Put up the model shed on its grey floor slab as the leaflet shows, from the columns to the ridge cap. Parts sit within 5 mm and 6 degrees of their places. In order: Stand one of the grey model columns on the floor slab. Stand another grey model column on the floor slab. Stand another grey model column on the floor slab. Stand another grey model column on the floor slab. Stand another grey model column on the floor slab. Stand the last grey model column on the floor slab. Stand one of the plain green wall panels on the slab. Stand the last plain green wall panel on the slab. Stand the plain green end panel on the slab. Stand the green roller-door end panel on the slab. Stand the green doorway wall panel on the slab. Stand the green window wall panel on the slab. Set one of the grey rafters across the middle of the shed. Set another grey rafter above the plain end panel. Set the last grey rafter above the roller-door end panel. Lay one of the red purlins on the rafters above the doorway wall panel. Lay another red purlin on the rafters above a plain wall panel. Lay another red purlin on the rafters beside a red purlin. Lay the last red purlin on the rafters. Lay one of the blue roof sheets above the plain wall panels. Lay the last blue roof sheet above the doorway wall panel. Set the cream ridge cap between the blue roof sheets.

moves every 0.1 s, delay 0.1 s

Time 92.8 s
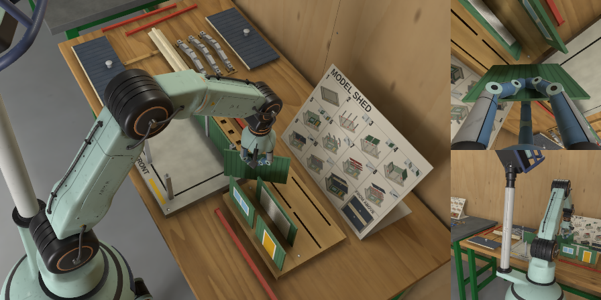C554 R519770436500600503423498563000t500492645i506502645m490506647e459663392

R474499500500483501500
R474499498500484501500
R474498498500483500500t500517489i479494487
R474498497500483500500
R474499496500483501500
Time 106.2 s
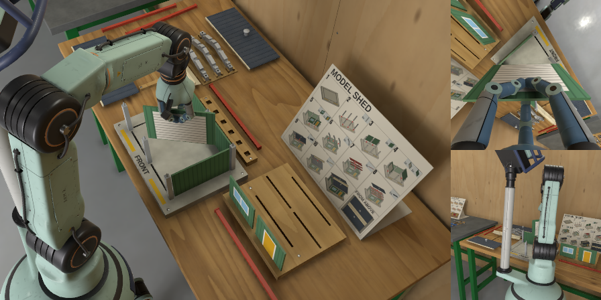C554 R467732444500600502421499561001t500492645i506501646m490505646e424645371

R474508549501487501500
R477507552501487501500
R480507553501487501500
R482508553501487501500
R483508552501487500500
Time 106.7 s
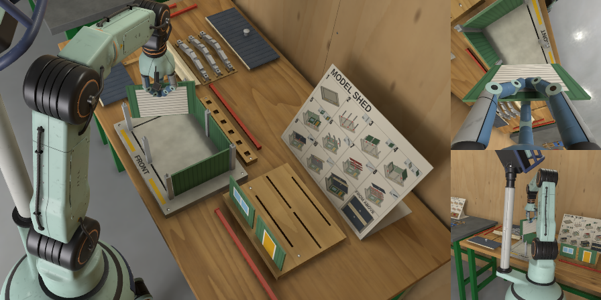C554 R454736471499600502408498540001t500492645i506501646m490505646e429649388

R482508552501487500500
R482510552502487500500
R485516546502488501500
R488522538501489501500
R491531529501490500500
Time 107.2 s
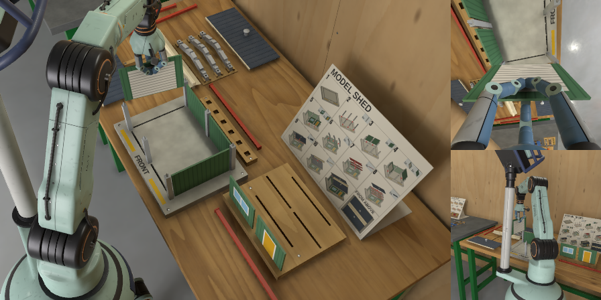C554 R444742497498600502402497517001t500492645i506501646m490505646e430660410

R494538520501491500500
R497544510501492500500
R500546503501493500500
R501542500
R501534500501499500500
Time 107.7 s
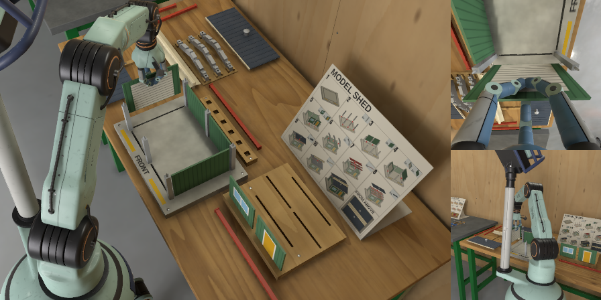C554 R442764504497600502400497502001t500492645i506501646m490505646e431669422

R500524500
R500513500
R500506499
hold
R500500500
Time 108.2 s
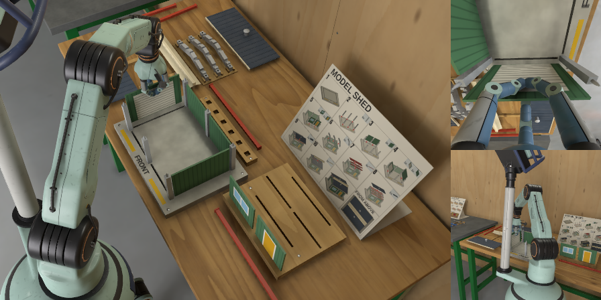C554 R442773504497600503400497502001t500492645i506501646m490505646e432672425

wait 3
R502501496
R504501492501500500500
R505501491
R504501494
R502502497
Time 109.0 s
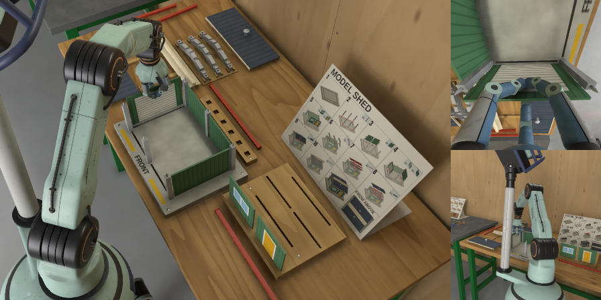C554 R443774501497600504400497502001t500492645i506501646m490505646e432670424

R500503499
R500504500
R500505500
R500506500
R500507500
